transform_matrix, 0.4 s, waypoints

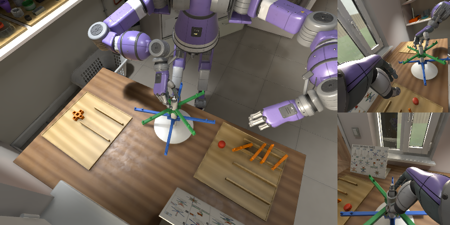R 469 -67 233, 19 50 -84, 94 -34 0, 28, tips 15 17 125, 15 76 125, 6 43 73, -10 40 65. L 565 242 318, -16 -20 -97, -46 88 -11, 24, tips 15 -28 124, 24 -66 125, 6 -66 125, -10 -40 66. Base. Camera 930 -16 918, -51 -8 -86, -14 99 -1
right matrix: 0.286 0.940 0.187 0.469 0.793 -0.342 0.503 -0.067 0.537 0.005 -0.843 0.233; gripper: 0.028; thumb: 0.015 0.017 0.125; index: 0.015 0.076 0.125; middle: 0.006 0.043 0.073; ring: -0.010 0.040 0.065
left matrix: -0.871 -0.464 -0.163 0.565 -0.430 0.879 -0.204 0.242 0.238 -0.107 -0.965 0.318; gripper: 0.024; thumb: 0.015 -0.028 0.124; index: 0.024 -0.066 0.125; middle: 0.006 -0.066 0.125; ring: -0.010 -0.040 0.066
base: 0.000 0.000 0.000

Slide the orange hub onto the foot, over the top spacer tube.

right matrix: 0.286 0.939 0.189 0.462 0.798 -0.343 0.496 -0.097 0.531 0.009 -0.847 0.256; ring: -0.010 0.041 0.065
left matrix: -0.871 -0.464 -0.164 0.566 -0.430 0.879 -0.204 0.242 0.239 -0.107 -0.965 0.318; middle: 0.006 -0.067 0.125; ring: -0.010 -0.041 0.066
